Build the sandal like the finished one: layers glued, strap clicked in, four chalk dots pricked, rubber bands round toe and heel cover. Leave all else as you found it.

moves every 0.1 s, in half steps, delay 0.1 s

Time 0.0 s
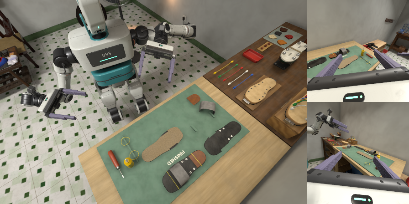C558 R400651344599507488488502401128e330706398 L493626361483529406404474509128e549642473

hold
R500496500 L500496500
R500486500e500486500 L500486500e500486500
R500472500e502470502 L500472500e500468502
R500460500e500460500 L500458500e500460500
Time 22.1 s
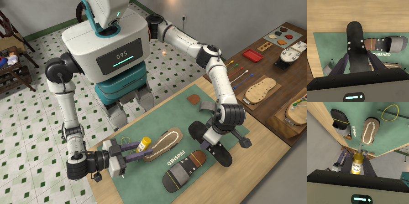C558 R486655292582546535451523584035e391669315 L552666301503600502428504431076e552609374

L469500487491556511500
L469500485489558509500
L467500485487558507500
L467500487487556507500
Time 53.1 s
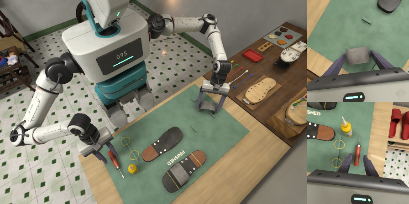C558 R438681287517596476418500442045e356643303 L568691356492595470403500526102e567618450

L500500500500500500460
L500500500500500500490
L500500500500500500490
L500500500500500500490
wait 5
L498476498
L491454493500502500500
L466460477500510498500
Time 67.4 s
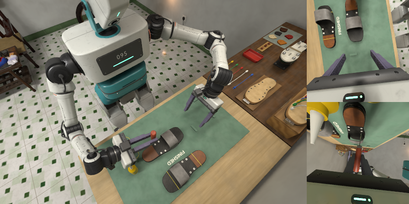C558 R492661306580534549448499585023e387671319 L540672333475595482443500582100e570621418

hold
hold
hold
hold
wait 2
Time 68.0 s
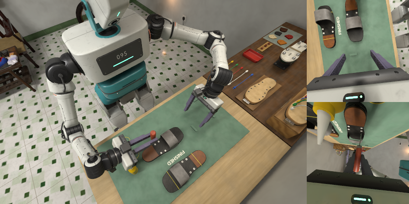C558 R491661306579534552445500584023e388670317 L540672333474595482443500582100e570621418

R502502500
hold
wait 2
R500500502500488502500
R500502504502474502500
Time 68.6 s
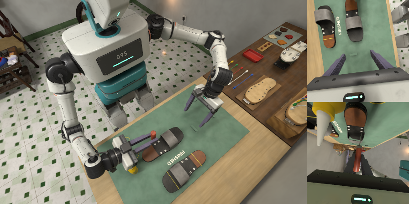C558 R492662306579534552445500584023e388670317 L540672333474595482443500582100e570621418

R502502502502464500500
R502500504504458498500
R499498506506456497500e559458451
R500498504509458495500e551452451
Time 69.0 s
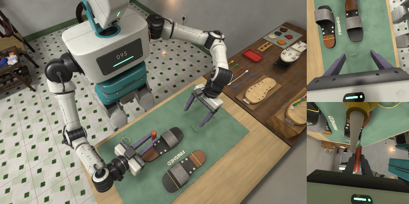C558 R492662306563533571426498567023e398665308 L540672333475595482443500582100e570621418

R500498502509468493500e536456459
R500498500507480495500
R498500500502490496500e511482487
hold
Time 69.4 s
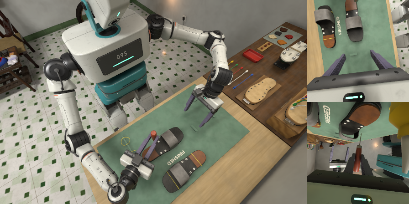C558 R492661307545526585412499547023e407656300 L540672333475595482443500582100e570621418

hold
hold
hold
R504504504489500505500e491490489
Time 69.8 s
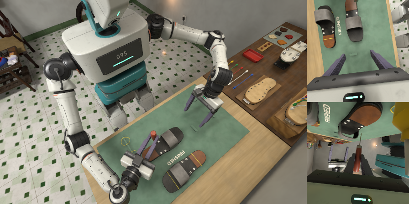C558 R491661307543525587411500545023e407655299 L540672333475595482443500582100e570621418

R507510511477500510500
R509518513475500512500e487484485
R507526511479500510500e493490489
R504526504487500505500
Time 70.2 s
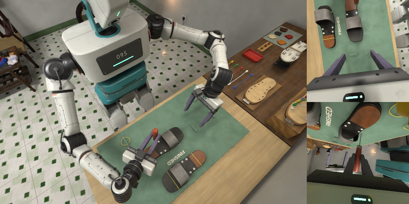C558 R493665309541540582410500545023e405652296 L540672333474595482443500582100e570621418

R498528500496500502500
R495532491
R495536487
R495540489 L502502498
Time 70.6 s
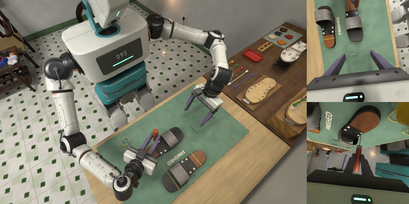C558 R493668309540541582410501544023e405652296 L540671333475595482443500582100e570621418

R497536492
R500518498
R505498507
R518490518
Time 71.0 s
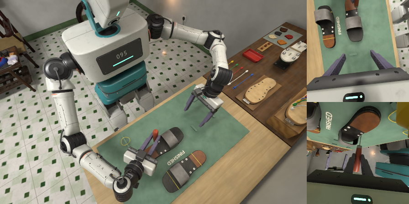C558 R493668309540542581410500544023e405652296 L540672333475595482443500582100e570621418

R530488527
R524502520
R511520507
R499530494
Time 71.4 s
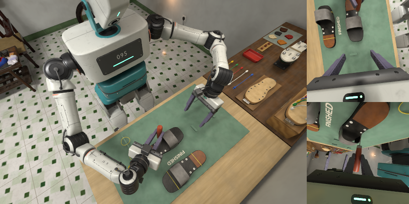C558 R498667313540544580410500544023e407652297 L541672333474595482443500582100e570621418

R495536489
R495540489
R497536492
R500516500
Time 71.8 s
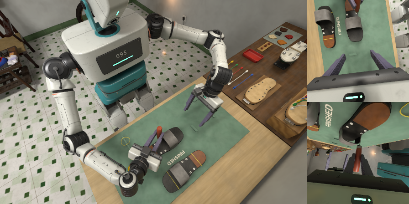C558 R497668313541540582410501544023e408652297 L540671333475595482443500582100e570621418

R506494501
R520488482
R532484459
R535494449
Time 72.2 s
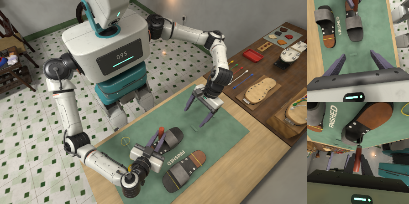C558 R499667311540544581410500545023e410651296 L540672333474595482443500582100e570621418

R533502453
R521512470
R509522487
R499530490
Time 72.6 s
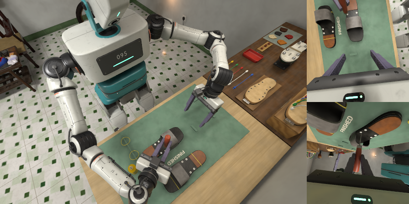C558 R506667302540544581410500544023e420643293 L541671333475595482443500582100e570621418

R495536487
R495540487
R497538492
R500518498
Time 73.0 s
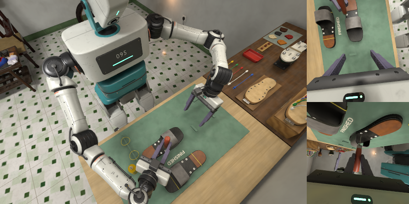C558 R506667301540540582410501544023e422642294 L540671333475595482443500582100e570621418

R500498502e492510501
R485490493
R467488485
R471504487
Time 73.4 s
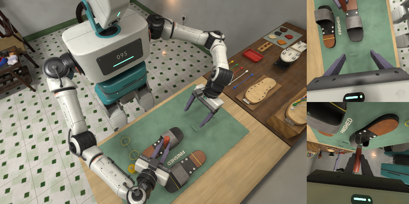C558 R504666300540544580411500545023e420644294 L541672333474595482443500582100e570621418

R487520493
R495530493
R495536489
R495540489
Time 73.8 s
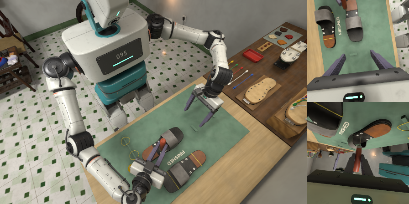C558 R500668298540542581410501544023e417644293 L540671333475595482443500582100e570621418

R497538494
R500520500
R504498504
R504478504
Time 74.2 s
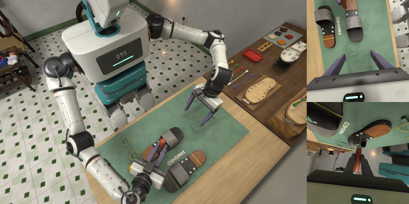C558 R500668298541541582410501544023e417644293 L540672333475595482443500582100e570621418

R502460504
R500468502
hold
hold
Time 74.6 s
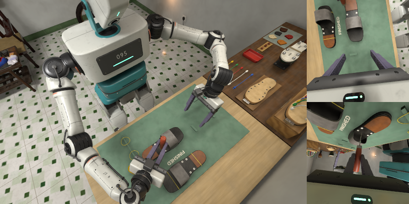C558 R501662299540544580410500545023e416643292 L540671333474595482443500582100e570621418

hold
hold
R492478499496498500500
R482454496488498497500e474482481
R461440492475494492500e451470471
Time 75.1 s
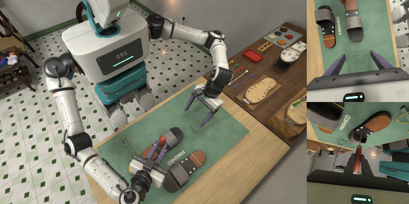C558 R501662299540544580410500544023e416642292 L540671333474595482443500582100e570621418

R441440490463488488500e431458465
R429452487455486488500e425456469
R421472486451482489500e418454476
R419486484451480491500e421458484
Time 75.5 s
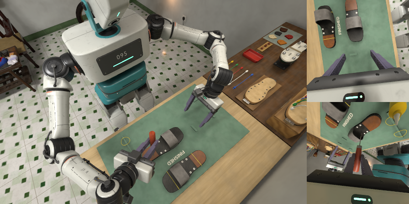C558 R489648297539562568408518536023e402634285 L540672333474595482443500582100e570621418

R419496484451478491500
R421504484450476493500
R421508482450476497500e423464503
R423518483450474499500e425462507
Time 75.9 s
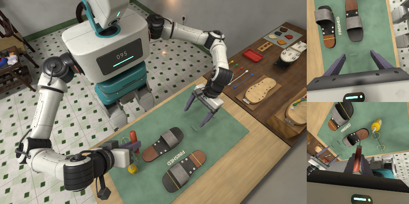C558 R473647294535580549406533514023e384627283 L540672333474595482443500582100e570621418

R427528483452472501500
R433544484453472504500
R439560484453472506500
R447576485455474506500
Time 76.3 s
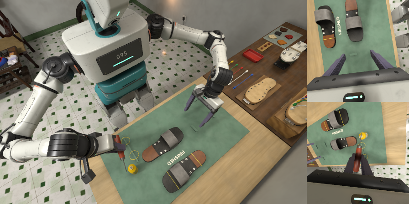C558 R455653290527595518407531478023e369621286 L540672333474595482443500582100e570621418

R455590486459474508500
R461596486461476510500
R467596489463478511500
R473584491471482509500
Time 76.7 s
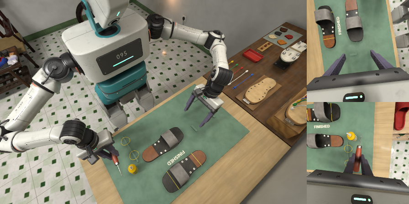C558 R444672286520598491413514453023e357622292 L540672333474595482443500582100e570621418

R481568492479486506500
R490554495488492503500
R496542500
R498530500
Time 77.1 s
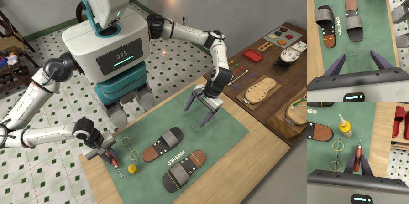C558 R440687285517596477418501443023e353625296 L540672333474595482443500582100e570621418

R500520500
hold
hold
hold
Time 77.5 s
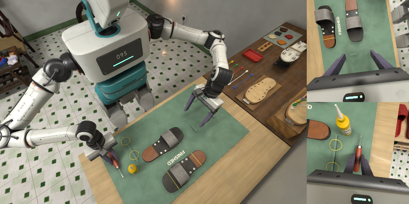C558 R440693285517596476418500442023e353627296 L540672333475595482443500582100e570621418

R500500500500500500521
hold
hold
hold
hold
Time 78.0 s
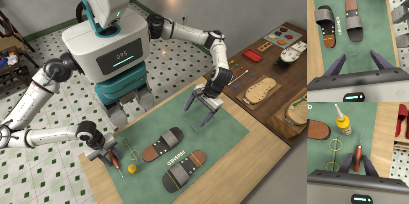C558 R440693285517596476418500442044e353627296 L540672333474595482443500582100e570621418

hold
R500472500 L481504486502500496504
R503448506502500502469 L461508470507500491500
R513454531509500507500 L442510458509500487500
R526472561517500512500 L432512451511500485500
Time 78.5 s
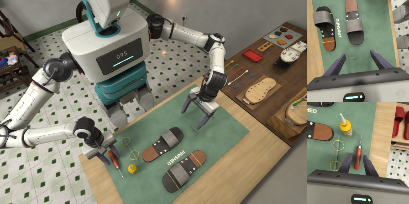C558 R440686287516596478418500442044e354625295 L535673329479597486443500582102e569621412

R536490584523500516500 L427514447512500483500
R539502594526500519500e609540470 L427512445512500483500
R534504582523500516500e593514473 L429512447510500483500
R526502561517500512500e568492478 L432512451509500485500
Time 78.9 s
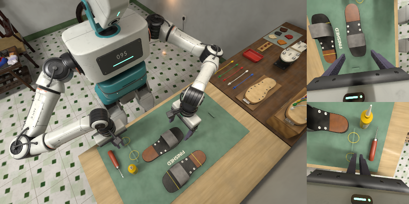C558 R447684302506600492418500442013e373633289 L521675318490599494443499582104e561621389

R513502533509500507500e533488487 L445508461507500489500
L461504470505500490500
L479504486
L492502495
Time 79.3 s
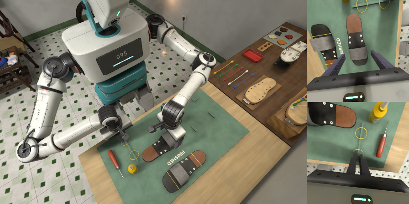C558 R451684311499600500418499442013e382632286 L508677309500600500443500582104e548619373

hold
hold
hold
L500522500
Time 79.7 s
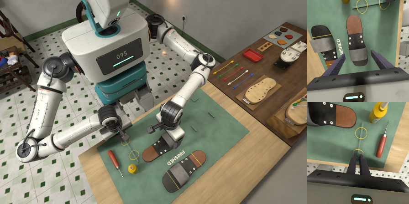C558 R451684311500600500418500442013e382632286 L508677309500600500443500582104e548619372

L502546500
L502552502
L500546500
L500536500500500500500
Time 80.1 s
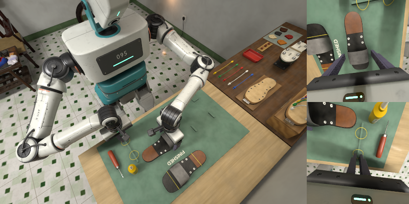C558 R451684311500600500418500442013e382632286 L508685309500600500443500582104e547622373

L500526500
L500514500
hold
L500500500
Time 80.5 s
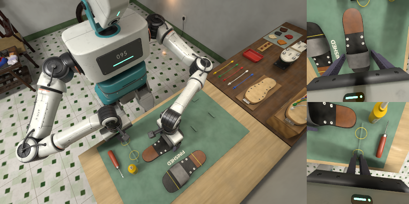C558 R451684311500600500418500442013e382632286 L508691309500600500443500582104e547625373

L500500500500500500460
L500500500500500500460
L500500500500500500460
hold
L500500500500500500460
L500500500500500500490
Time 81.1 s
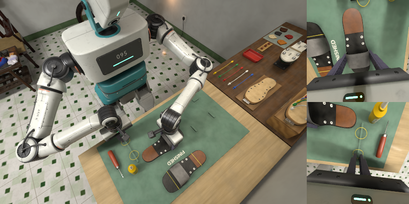C558 R451684311500600500418500442013e382632286 L508691309500600500443500582083e547625373

L500500500500500500490
L500500500500500500490
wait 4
L502474500500498500500
L502448502500494500500
L502436504498480502500
L505436509498464504500
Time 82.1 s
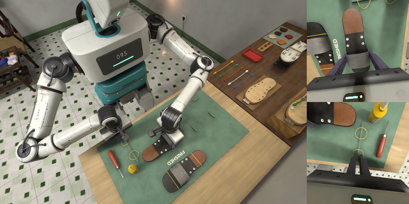C558 R451684310500600500418500442013e382632286 L508687309500600500442500581083e548622373

L507436513499452506500
L507442515499446508500
L507454513499444508500
L507468513499444506500
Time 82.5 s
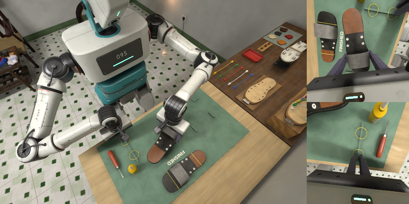C558 R451684311500600500418500442013e382632286 L509672312496600498418498557083e551618376

L507478513501444506500
L507482511501444508500
L505486511501444508500
L505490511501446508500
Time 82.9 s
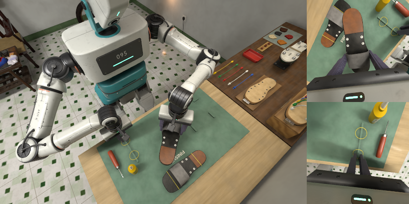C558 R451684311500600500418500442013e382632286 L511667314493600496403494522083e554618379

L505492511503446510500
L507494511503444510500
L507494511503444508500
L505496513503446508500
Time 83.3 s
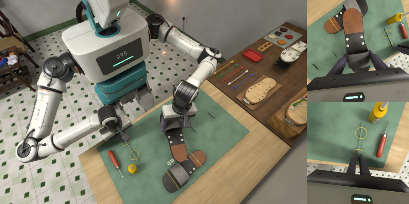C558 R451684311500600500418500442013e382632286 L512665317488599493404486475083e557619383

L505496511505446511500
L505498511505444511500
L505498511505444511500
L505500511507446511500
